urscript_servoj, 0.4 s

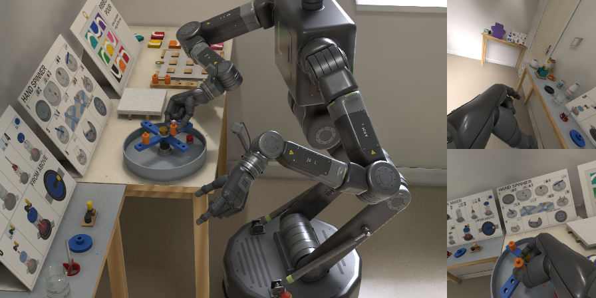R joints 68 16 -93 122 5 -96 151, 428 74 126, 43 63 -64, 83 -56 0, 8, tips 16 30 124, 16 62 125, 7 45 62, -10 43 56, -22 41 51. L joints -21 47 29 131 11 -70 116, 411 498 164, 82 -10 -57, -12 -99 0, 60, tips 15 4 124, 15 -98 125, 6 -43 75, -10 -40 66, -21 -39 60. Torso joints 282. Base. Camera 570 1677 1162, -15 -81 -57, -98 18 0
servoj([1.1867, 0.2855, -1.6188, 2.1299, 0.0897, -1.6696, 2.6426]) # right
rq_move(233) # right
set_thumb([0.016, 0.030, 0.124]) # right
set_index([0.016, 0.062, 0.125]) # right
set_middle([0.007, 0.045, 0.062]) # right
set_ring([-0.010, 0.043, 0.056]) # right
set_little([-0.022, 0.041, 0.051]) # right
servoj([-0.3583, 0.8156, 0.5008, 2.2913, 0.1883, -1.2178, 2.0240]) # left
rq_move(95) # left
set_thumb([0.015, 0.004, 0.124]) # left
set_index([0.015, -0.098, 0.125]) # left
set_middle([0.006, -0.043, 0.075]) # left
set_ring([-0.010, -0.040, 0.066]) # left
set_little([-0.021, -0.039, 0.060]) # left
set_torso([0.282])
set_base([0.000, 0.000, 0.0000])

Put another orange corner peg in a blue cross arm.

servoj([1.1817, 0.2613, -1.6182, 2.1204, 0.0862, -1.6845, 2.6425]) # right
rq_move(255) # right
set_thumb([0.017, 0.043, 0.121]) # right
set_index([0.018, 0.050, 0.121]) # right
set_ring([-0.010, 0.044, 0.055]) # right
set_little([-0.021, 0.041, 0.051]) # right
set_ring([-0.010, -0.040, 0.067]) # left
set_base([0.000, 0.000, 0.0001])
